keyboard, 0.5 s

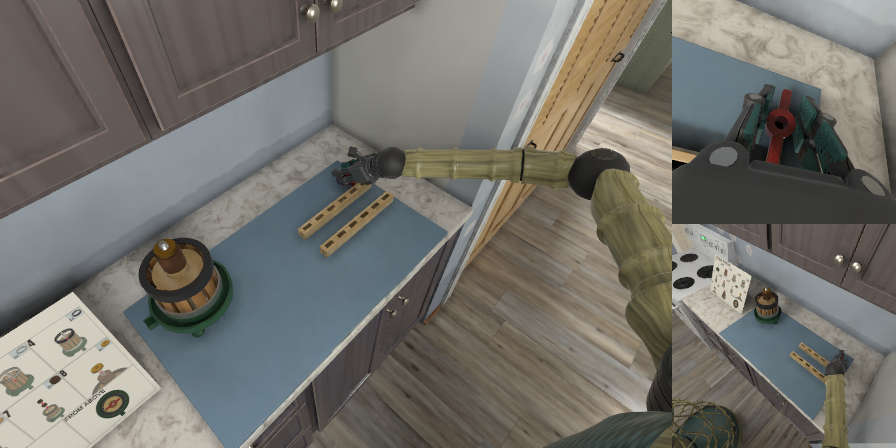R 26 873 915, -56 65 51, 66 -2 75, 35. Base. Camera 923, 0 78 63, 100 0 0

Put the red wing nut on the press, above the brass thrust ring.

> r17 x10
